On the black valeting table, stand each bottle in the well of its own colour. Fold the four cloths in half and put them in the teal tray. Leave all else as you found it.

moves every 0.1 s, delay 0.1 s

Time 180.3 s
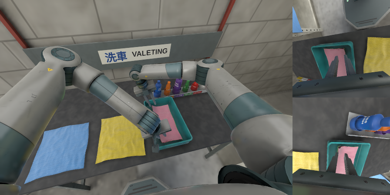C548 R512652369534594493593468517024e569572349 L523652313529593520407533483024e434551326 E488548

R501485496499520508506 L462486493499520509504e484456494
R503489495499521509500 L461490495500521509500e485459493
R503491494500522509504 L460492495500521509505e487460492
R503493492501522508500 L460493496501522509500e489463491
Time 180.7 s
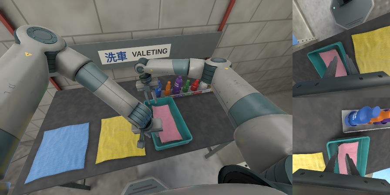C548 R513647368522596486597477497038e576571348 L511647311524596514403524503038e429536324 E488548

R502493491502522508505 L459494497501522508505e487465490
R500494488502522507500 L458494498502522508500
R499494487502522507504 L457495499502522507503e476479490
R498496484501523506500 L456496499502522506500e463493490
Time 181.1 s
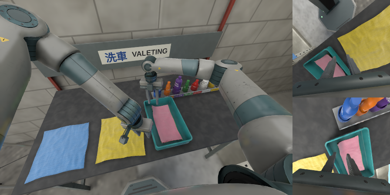C548 R513645365510598484595486472047e585572346 L498645311518598510405515528046e424525321 E488548

R496497482502523505500 L455498499502523505500e451505489
R495498480502523504500 L454499500502523504500e444514487
R493499478502522503500 L454500500502523504500e440518484
R491500476501523503500 L454501501502523503500e438521480
